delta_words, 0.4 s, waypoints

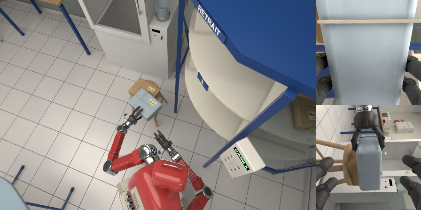R -99 1638 452, -63 1 78, 0 -100 1, 102, tips 18 -59 146, 18 59 147, -18 59 147, -18 -59 147. L -237 1639 673, 69 -7 72, -4 -100 -7, 84, tips 18 48 147, 18 -52 146, -18 -51 146, -18 49 146. Camera 2206, -5 91 40, 100 6 0

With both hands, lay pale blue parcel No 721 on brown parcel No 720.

R right 11 near 15 tipaway 0 open 1i500501500m500501500r500500500 L left 24 up 2 away 60 ccw 4 tipright 1 close 15t500474497i499547491m499545491r499457492
